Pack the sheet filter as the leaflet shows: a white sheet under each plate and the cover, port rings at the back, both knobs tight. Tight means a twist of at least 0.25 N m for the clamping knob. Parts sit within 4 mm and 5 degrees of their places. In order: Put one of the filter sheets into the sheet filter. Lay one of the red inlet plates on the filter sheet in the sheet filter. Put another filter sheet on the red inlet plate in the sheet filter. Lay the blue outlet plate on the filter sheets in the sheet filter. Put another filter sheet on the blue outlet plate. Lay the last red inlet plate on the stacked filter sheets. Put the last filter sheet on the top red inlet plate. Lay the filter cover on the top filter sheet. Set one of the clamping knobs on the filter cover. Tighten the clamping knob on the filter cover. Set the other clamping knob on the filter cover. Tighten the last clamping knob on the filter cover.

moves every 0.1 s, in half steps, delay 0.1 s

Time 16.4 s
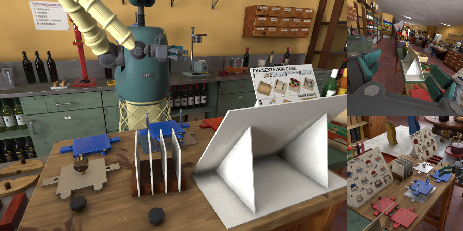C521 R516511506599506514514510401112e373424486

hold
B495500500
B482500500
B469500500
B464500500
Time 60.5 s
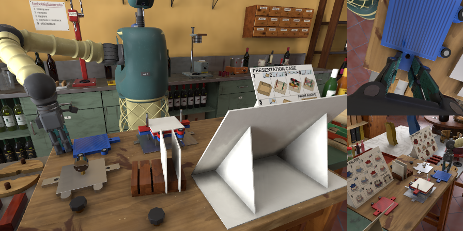C521 R398588408509599505541500409028e313494488

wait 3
R504478500
R508454502
R524432506498502499500
R540420510
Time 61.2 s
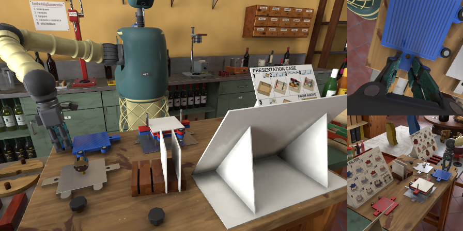C521 R398584408509599504541500409028e313492489

R552414514500504500500
R560416516
R564420516503504499500
R566424517
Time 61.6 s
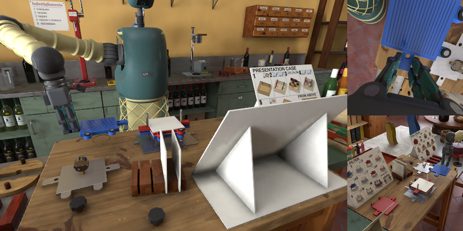C521 R408566411509600503539499408028e316484488

R574430519500502500500
R582442520500504500500
R588456522
R594472523501502498500
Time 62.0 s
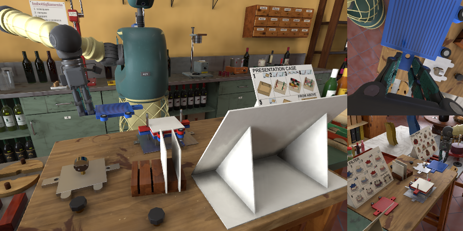C521 R424552415509600503536500407028e325476485

R596492523501502498500
R598506524501502498500e560496468
R597516526e562500467
R595522525499502497500
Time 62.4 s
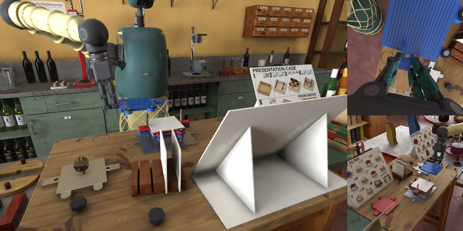C521 R445549420509600504534500406028e339471479

R587524523
R577522520
R556516514
R534510509
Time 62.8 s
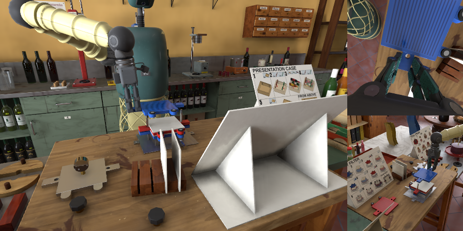C521 R464554424509600503533500406028e353471473

R516502504
hold
hold
hold
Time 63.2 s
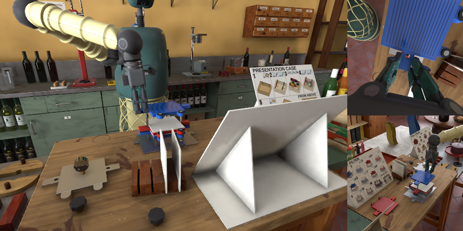C521 R469556425509600503533500406028e357471471

R501502503
R503504504
R503506504
R502506501
R500512500
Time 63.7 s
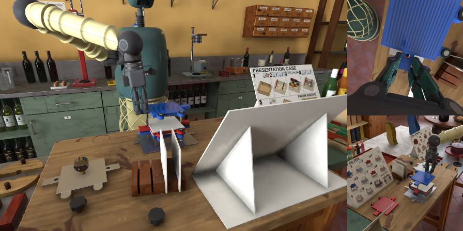C521 R469557426509600503533500406028e357471471

R500516500
R500512500
hold
hold
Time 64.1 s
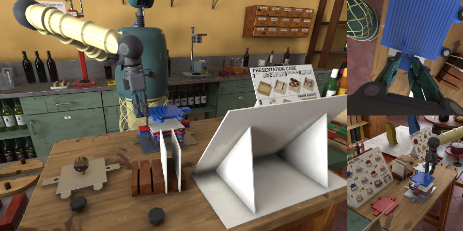C521 R469560426509599503533500406028e357473471

hold
hold
R499516502
R501532503
R502540501
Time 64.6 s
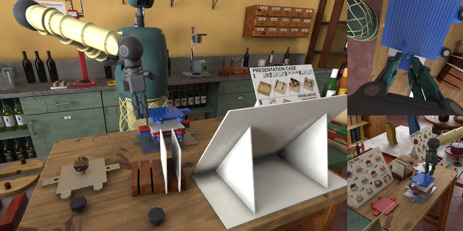C521 R469562426509600503533500406028e357473470

R502538501
R500530500
R500520500
R501510503
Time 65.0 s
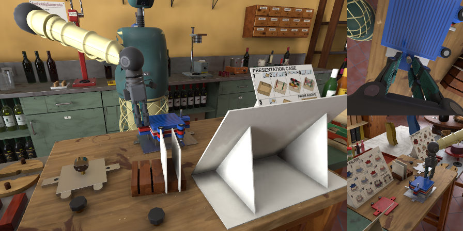C521 R469570426509600503533500406028e358477469

R501502503
hold
hold
R500500500499500502514
hold
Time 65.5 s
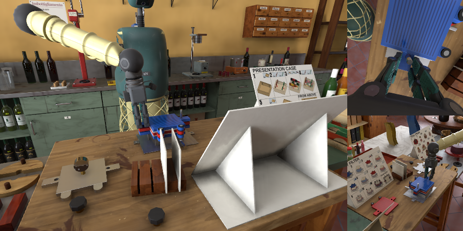C521 R469571426510599504533500406028e358478469

hold
R502500501
hold
hold
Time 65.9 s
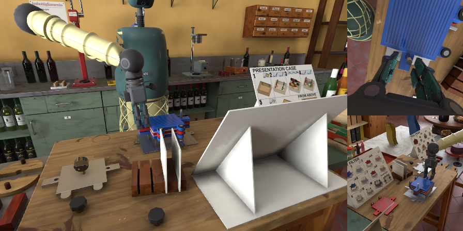C521 R469571426509600503533500406042e358477468

hold
R492480498
R483456493501502498500
R474430484499508497500
R469420477496514495500
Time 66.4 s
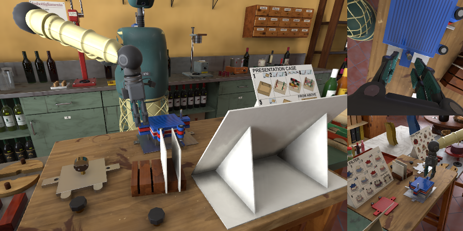C521 R468566425510599503533500405042e356476470

R476432472493524492500
R487454468494532490500
R495470466493534487500
R499476468493534487500
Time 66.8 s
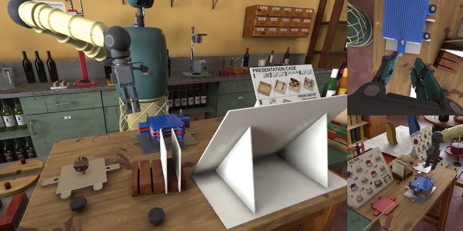C521 R462552419516599497516495401042e349470474

R498478470493536487500
R498478470491536486500
R499480468490536488500
R498480470490534488500
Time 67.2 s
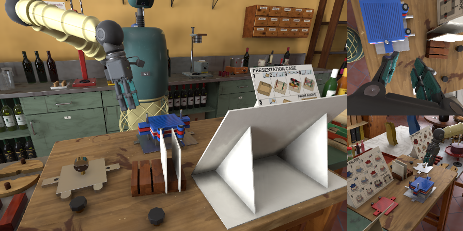C521 R462547412523596487489489401042e345468477

R501480469491534486500
R501480469491536486500
R503482468492536489500
R506484467492534489500
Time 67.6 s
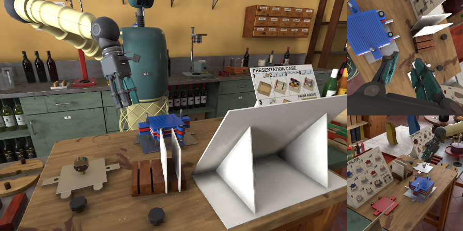C521 R461543405527593474462486409042e344465479

R511486465490534488500
R512488464491536486500
R517490464491536486500
R522492462490534488497
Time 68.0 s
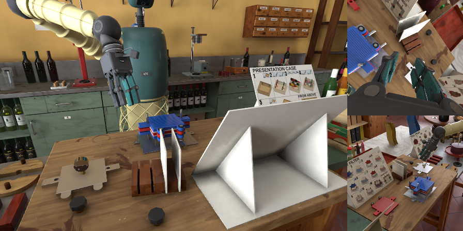C521 R463540397527588462438486423042e348461480

R528496460490534488500
R535500460490536488496
R541504456490536488500
R548508455490536488500
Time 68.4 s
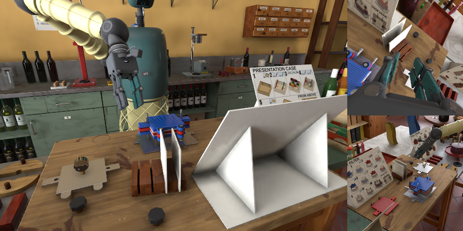C521 R469539389523583450418489443038e357457478

R558512454490536488500
R566518451492534489496
R569522450492532489500
R567522454492530489500
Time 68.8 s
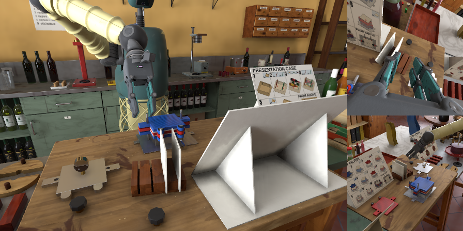C521 R481542378516579440406495467033e376457473

R551516468493522492500
R534510479494514495500
R515504492
R504500497
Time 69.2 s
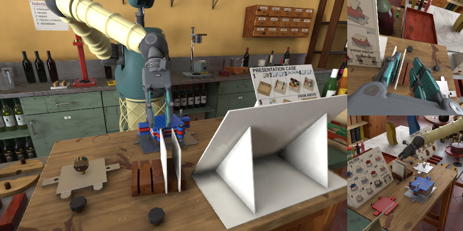C521 R492546370510575435401500484034e391461470

hold
hold
R502512496500500500489
R505524491
